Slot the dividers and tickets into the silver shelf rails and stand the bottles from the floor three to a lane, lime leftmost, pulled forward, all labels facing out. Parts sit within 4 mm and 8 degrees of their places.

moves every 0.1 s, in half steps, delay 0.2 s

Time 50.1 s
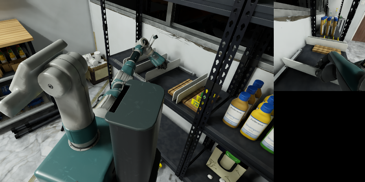C540 R552657503546584530559497419000t515538624i524552625m505552624r490543556l478542551e483640434

R501492498
R502490497
R500488496
hold
R499494497
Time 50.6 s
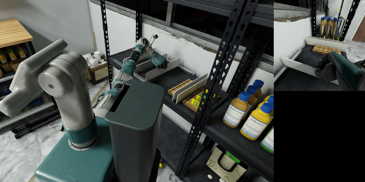C540 R552656503546584530559497419000t515538624i524552625m505552624r490543556l478542551e483639434

hold
hold
R500498496
hold
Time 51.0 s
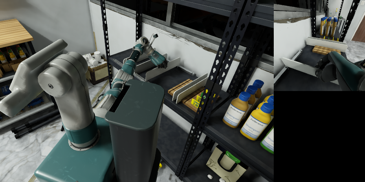C540 R552655503546584530559497419000t515538624i524552625m505552624r490543556l478542551e483639434

hold
R501494498502496497500
R503492499501494494500
R503498499500496496500
R504504498
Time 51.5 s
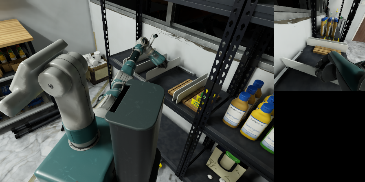C540 R552655503546583532560497420000t515538624i524552625m505552624r490543556l478542551e482640434

R502510497
R499510497
R496506495
R495504493t501515495i498493497
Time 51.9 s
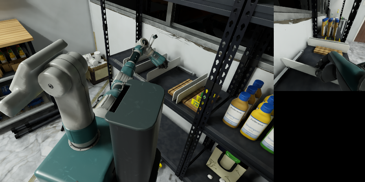C540 R553656503547582532561496421000t515538624i524552625m505552624r490543556l478542551e482641434

R497504494
R499504497499500502500
R501504498
R501502498
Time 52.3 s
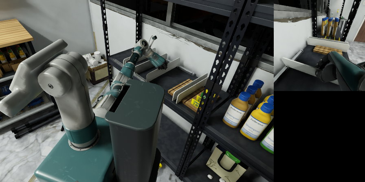C540 R552658503547582532561496421000t514538624i524552625m505552624r490543556l478542551e482643433

R502502497
R503502495499500502500
hold
R500500500
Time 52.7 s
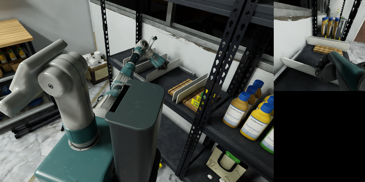C540 R552659503546583532561496421000t514538624i524552625m505552624r490543556l478542551e482642433

R500504500499500502500
R501508498
R502508497499500502500
hold
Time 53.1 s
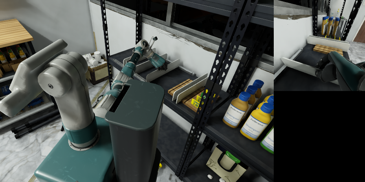C540 R553660503545584531561496421000t514538624i524552625m505552624r490543556l478542551e483642433

hold
Rt500513496i499494498m500495498
Rt500505498i500498499m500498499
Rt500499500i500501500m500501500
Rt500499500m500501500
Rt500498500i500502500m500502500
Rt500498500i500502500m500502500
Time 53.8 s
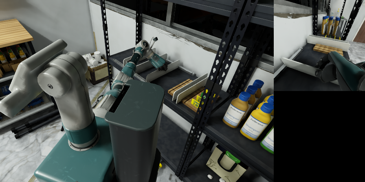C540 R553661503545584531561496421002t515536625i524553625m505553624r490543556l478542551e483641433

Rt500495500i500506500m500505500r500499501l500500501
Ri500508500m500506501r500498504l500498504
Rt500498500m500506501r500499503l500499503
R499498497m501504501r500499506l501498505
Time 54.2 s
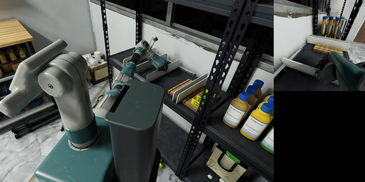C540 R553661503545584530561496421010t514532625i524557625m506557624r490543556l478542552e483641433

R499496497l500500503
R499478497l500500503
R503454495r500500502l500500502
R515436483497502498500r500500502
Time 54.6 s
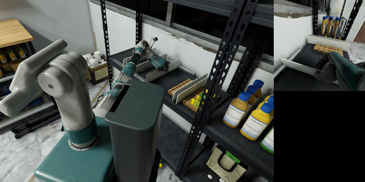C540 R552659503545584530561496421016t514531625i524562625m506562625r490541563l478540557e483641434

R527430470492506493500r500500502l501500501
R547454444489508491500l501500501
R565482424484508491500r500499501
R574494413484506500500
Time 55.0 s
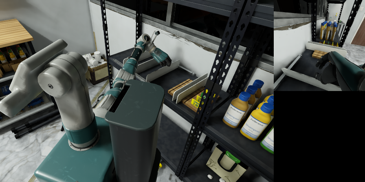C540 R557648499548584526559491420016t514531625i524562625m506562625r490541565l478540559e485638434

R576486410486502508500
R574476409487498514500
R573470411489498515500
R573466411495500513500
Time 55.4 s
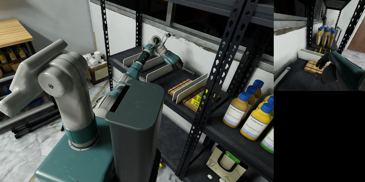C540 R572645480547587516557484420016t514531625i524562625m506562625r490540566l479540559e488644432

R570468411500502512500
R565486420502504508500
R557510434503504506500
R541534457502504504500
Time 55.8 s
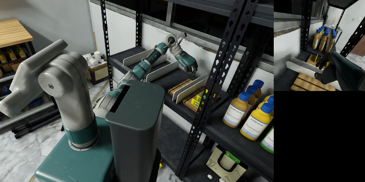C540 R588639459537592514559489420016t514531625i524562625m506562625r490540566l479540559e494640433

R524548479
R511546493
R504532498
R501518498
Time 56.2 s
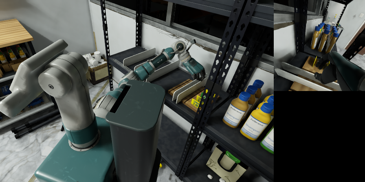C540 R595648453535592514558491419016t514531625i524562625m506562625r490540566l479540559e494640432

hold
R498502499
hold
hold
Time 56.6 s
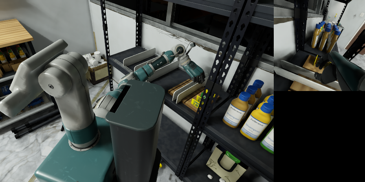C540 R595650453536592514557490419016t514531625i524562625m506562625r490540566l479540559e493641432

hold
hold
hold
R498498499
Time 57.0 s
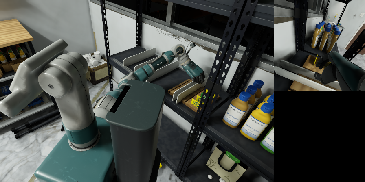C540 R595650453536592514557490419016t514531625i524562625m506562625r490540566l479540559e493642432

hold
hold
R498500499
hold
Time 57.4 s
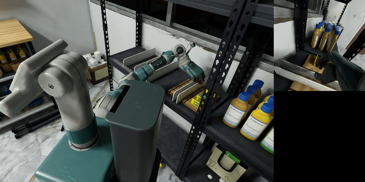C540 R595650453536592514557490419016t514531625i524562625m506562625r490540566l479540559e493641432

hold
R496522495
R494544494503500499500
R495550497
R498538496t501504500i500497500m500497500
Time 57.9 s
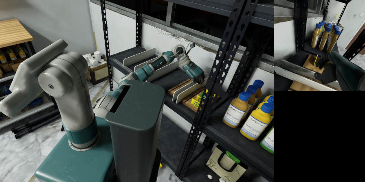C540 R595652453536592514557490419016t514531625i524562625m506562625r490540566l479540559e493642432

R499522497t501506500i500495500m500495500
R498508499t500505500i500495500m500495500
Rt500505500i500495500m500495500
Rt500505500i500495500m500495500
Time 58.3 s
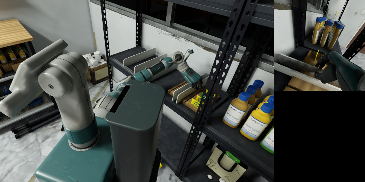C540 R594661452536592515557491419008t515536625i524559625m506558625r490540566l479540559e490646431

Rt500505500i500495500m500495500
Rt500504498i499498499m500498499
Rt501511496i498496498m499496497r500500499l500500499
Rt502517493i498494497m499493496r500500497l500500497
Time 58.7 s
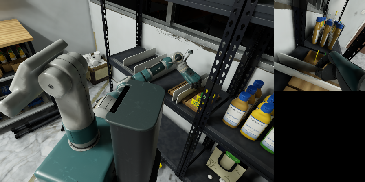C540 R594661453536592515557491419001t515538625i524554626m507554626r490540566l479540559e490646431

Rt502518493i498492497m499492496
Rr500500497l501500497
Rr500500497
R499494497l501501498
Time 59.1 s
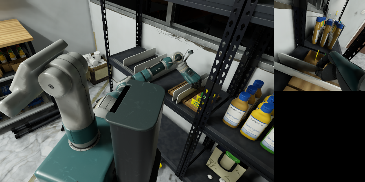C540 R594661453536592515557491419000t515540624i523554625m506554625r490540563l479540557e490646431

R499474497r500500497l500500498
R498448499
R498418499r500501497l500500498
R495402501
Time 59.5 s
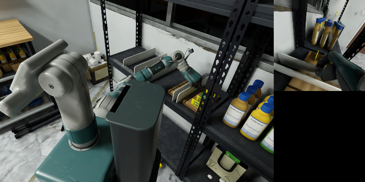C540 R594658453536592515557491419000t515540624i523554625m506554625r490540560l479540554e490646431

R474416524
R450448550r499501499l500501499
R436496567
R431532571
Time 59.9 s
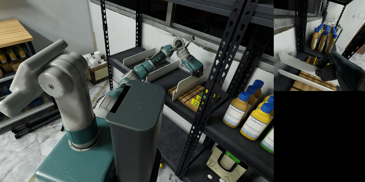C540 R591640456536592515557491419000t515540624i523554625m506554625r490541557l479540552e494638433

R434540570500498500500r500501499l500501499
R443528562502496501500
R460530544
R477536531
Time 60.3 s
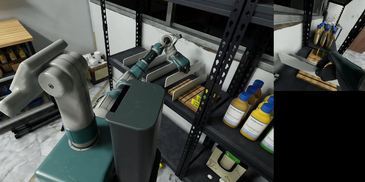C540 R576646474536592515558491419000t515540624i523554625m506554625r490542556l478542551e489641433

R489534515
R496526502
R499514497
R501506498
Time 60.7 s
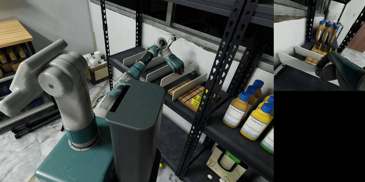C540 R573653478536592516559491419000t515540624i523554625m506554625r490542556l478542551e488643433

hold
hold
hold
hold
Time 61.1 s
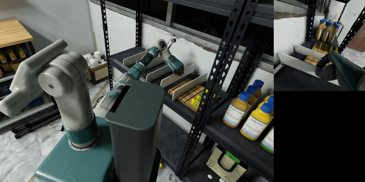C540 R573655478536592516559491419000t515540624i523554625m506554625r490542556l478542551e488643432

hold
R497500498500498496500
R496502500502496489500
R497506501
R499508497
